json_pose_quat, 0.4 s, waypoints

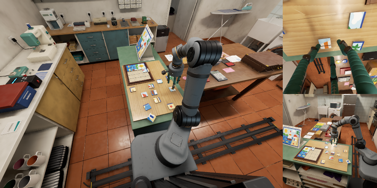R 517 -208 63, 4 -17 -99, 77 64 -7, 70. Base. Head -10 52. Camera 14 155 647, 60 -11 -79, -18 -98 0
{"arm": {"position": [0.517, -0.208, 0.063], "rotation": [0.053, 0.421, 0.903, -0.066], "gripper": 0.070}, "base": [0.000, 0.000, 0.000], "head": [-0.176, 0.912]}

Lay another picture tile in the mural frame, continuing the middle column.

{"arm": {"position": [0.500, -0.220, 0.052], "rotation": [0.048, 0.458, 0.884, -0.077]}, "head": [-0.178, 0.912]}
